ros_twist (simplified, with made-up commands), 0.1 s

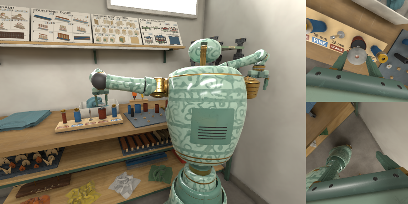R 319 -419 267, 0 0 -100, 0 -100 0, 110. L 282 667 156, 0 0 -100, 57 -82 0, 57. Base. Camera -737 209 445, 96 7 -26, 7 -100 -1

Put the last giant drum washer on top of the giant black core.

right_twist: {linear: {x: 0.000, y: 0.000, z: 0.000}, angular: {x: 0.00, y: 0.00, z: 0.00}}
right_gripper: {position: 0.110}
left_twist: {linear: {x: 0.043, y: 0.027, z: -0.030}, angular: {x: 0.00, y: 0.00, z: 0.00}}
left_gripper: {position: 0.042}
cmd_vel: {linear: {x: 0.000, y: 0.000}, angular: {z: 0.00}}
